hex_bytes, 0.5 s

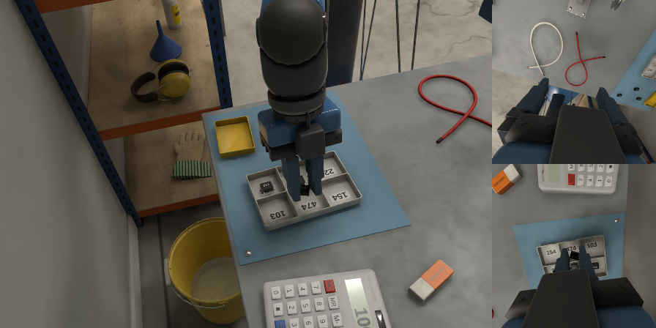R 44 476 363, 7 97 -23, -96 0 -29, 21. L 361 331 558, 0 100 0, -94 0 -34, 94. Camera 528, -6 76 65, 100 8 0

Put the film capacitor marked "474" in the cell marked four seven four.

7F27A581F800800800DBF800801800800800800000
